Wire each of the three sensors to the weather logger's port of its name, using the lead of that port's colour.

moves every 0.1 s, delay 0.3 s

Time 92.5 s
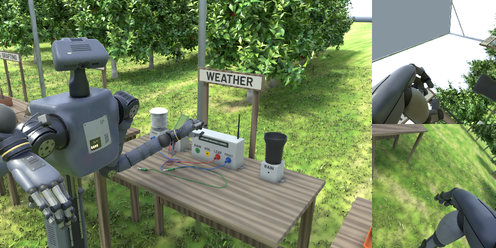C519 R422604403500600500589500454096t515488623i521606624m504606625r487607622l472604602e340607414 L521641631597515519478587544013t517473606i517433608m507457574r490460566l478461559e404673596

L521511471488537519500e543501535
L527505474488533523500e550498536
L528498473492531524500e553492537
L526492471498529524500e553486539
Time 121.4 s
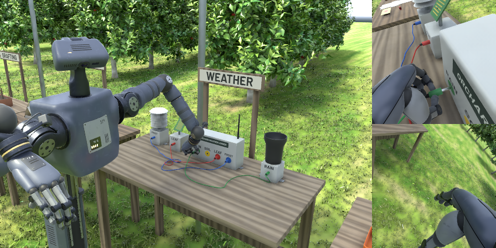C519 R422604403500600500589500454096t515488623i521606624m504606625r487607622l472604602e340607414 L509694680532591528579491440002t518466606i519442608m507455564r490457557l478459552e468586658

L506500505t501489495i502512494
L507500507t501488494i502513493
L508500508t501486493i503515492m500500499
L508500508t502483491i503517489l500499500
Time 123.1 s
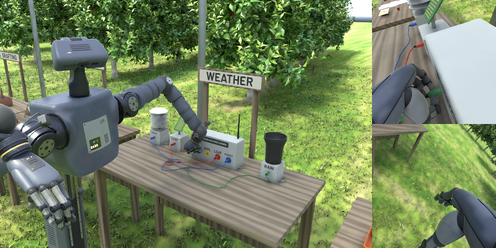C519 R422604403500600500589500454096t515488623i521606624m504606625r487607622l472604602e340607414 L512694684532591528579491440002t517466606i518442608m507455563r490457556l478458551e469587658

L488477487t499513500i498484499m500500506r500502505l501502505
L484477481t498517508i497479508m500500506r500501504l501501503
L478478473t499518515i498476518m500500506r500503504l501501505
L474478467t500525516i499476515m500501505r500502504e488477499
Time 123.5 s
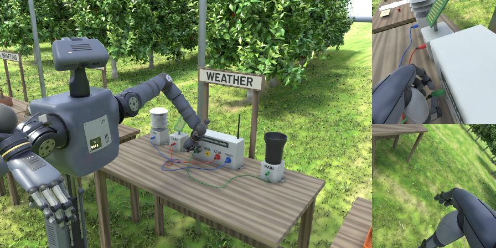C519 R422604403500600500589500454096t515488623i521606624m504606625r487607622l472604602e340607414 L511688682532591528579491440012t516472606i518435608m507456565r490457557l478459552e467580658

L474472467t501525508i501480505l500501504
L476466470m500500502r500500502
L480461474t500508499r500500502
L482458477
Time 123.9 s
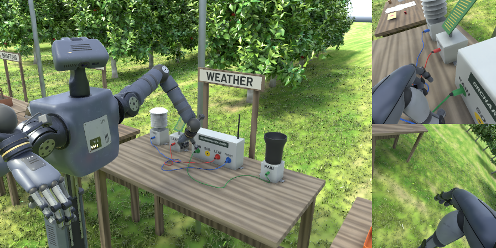C519 R422604403500600500589500454096t515488623i521606624m504606625r487607622l472604602e340607414 L501678669532591528579491440056t515500624i515402625m507457573r490460563l479460558e461569657

L485457481r500499501
L487459484l501500500
L490467487
L493477491
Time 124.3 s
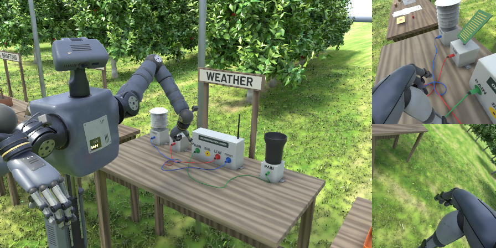C519 R422604403500600500589500454096t515488623i521606624m504606625r487607622l472604602e340607414 L492661658532591528579491440072t515512623i516394624m507456574r490460565l478461559e453555654

L497489496
hold
hold
hold
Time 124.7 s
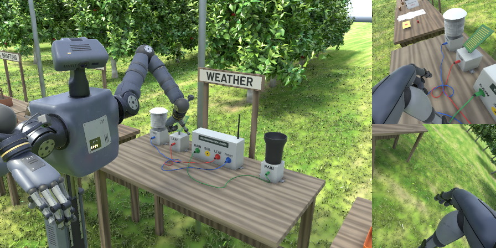C519 R422604403500600500589500454096t515488623i521606624m504606625r487607622l472604602e340607414 L488648653532591528579491440072t515512623i516394624m507456574r490460566l479461559e446548651

hold
hold
hold
hold
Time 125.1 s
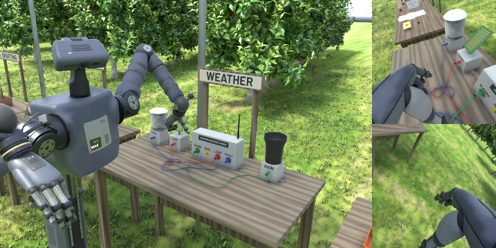C519 R422604403500600500589500454096t515488623i521606624m504606625r487607622l472604602e340607414 L488648654532591528579491440072t515512623i516395624m507456574r490460566l479461559e446548651

hold
hold
hold
hold
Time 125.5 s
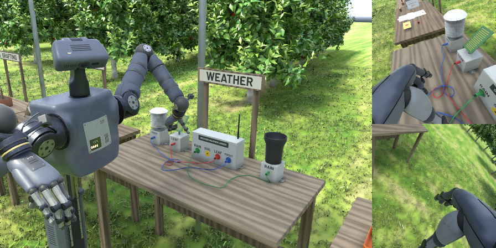C519 R422604403500600500589500454096t515488623i521606624m504606625r487607622l472604602e340607414 L488648653532591528579491440072t515512623i516395624m507456574r490460566l479461559e446548651

hold
hold
hold
hold
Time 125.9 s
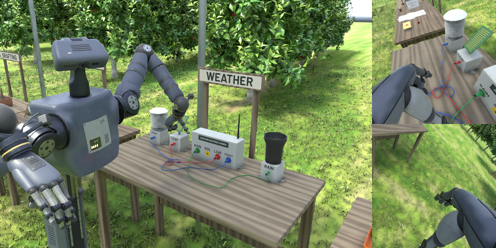C519 R422604403500600500589500454096t515488623i521606624m504606625r487607622l472604602e340607414 L488648653532591528579491440072t515512623i516395624m507456574r490460566l479461559e446548651

done
